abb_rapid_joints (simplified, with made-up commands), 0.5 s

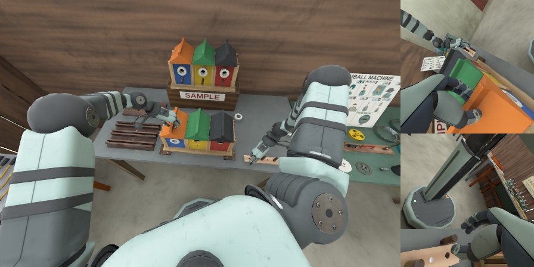R joints 115 42 -29 101 -30 -41 -148, 260 -396 839, 0 0 -100, -33 94 0, 31, tips 12 18 105, 20 61 106, 5 62 105, -9 34 56. L joints 114 -12 0 67 -55 -33 -71, 521 -30 985, 15 -8 -99, 43 90 0, 24, tips 13 -21 104, 20 -57 105, 6 -58 105, -8 -34 55. Torso joints 799. Base. Camera 117 -26 1518, 49 -19 -85, -35 -94 0
T_ROB_R: MoveAbsJ [114.6,42.2,-28.6,100.7,-29.8,-40.5,-148.3], v10, fine, tool0;
T_ROB_R: g_MoveTo 31.3;
T_ROB_R: Set_thumb [12.4,17.7,104.9];
T_ROB_R: Set_index [19.5,61.4,105.7];
T_ROB_R: Set_middle [5.0,61.8,105.4];
T_ROB_R: Set_ring [-8.8,34.0,55.6];
T_ROB_L: MoveAbsJ [114.3,-12.2,-0.4,66.9,-55.0,-32.7,-70.8], v10, fine, tool0;
T_ROB_L: g_MoveTo 23.5;
T_ROB_L: Set_thumb [12.5,-21.4,104.0];
T_ROB_L: Set_index [19.7,-57.3,105.2];
T_ROB_L: Set_middle [5.6,-57.9,105.0];
T_ROB_L: Set_ring [-8.5,-33.7,55.3];
Set_torso [798.6];
Set_base [0.0,0.0,0.0];

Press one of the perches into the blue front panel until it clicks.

T_ROB_R: MoveAbsJ [110.2,43.0,-26.1,98.5,-29.9,-38.4,-149.3], v50, fine, tool0;
T_ROB_R: g_MoveTo 18.7;
T_ROB_R: Set_thumb [12.4,24.7,104.9];
T_ROB_R: Set_index [19.5,54.4,105.7];
T_ROB_R: Set_middle [4.9,56.4,105.4];
T_ROB_R: Set_ring [-8.8,34.0,55.7];
T_ROB_L: g_MoveTo 23.9;
T_ROB_L: Set_thumb [12.9,-21.6,104.2];
T_ROB_L: Set_index [19.6,-56.7,105.4];
T_ROB_L: Set_middle [5.5,-57.3,105.3];
T_ROB_L: Set_ring [-8.5,-33.7,55.5];
Set_base [0.2,-0.1,0.0];
